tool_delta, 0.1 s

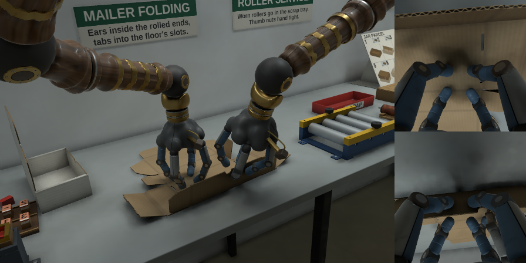R 81 423 773, -27 92 28, -91 -33 23, 43, tips 0 -31 179, 33 0 179, 0 31 179, -31 0 179. L -68 462 796, 3 100 0, -29 1 -96, 50, tips 0 32 179, 31 0 179, 0 -37 180, -36 -5 178. Base. Camera 1283, -3 38 93, 100 8 0

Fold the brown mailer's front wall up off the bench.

R492508509503504501501t500500500i496505499m500499500r500500500 L505508521496504500491t500501501i500500500m501511498r505506501 B500500500
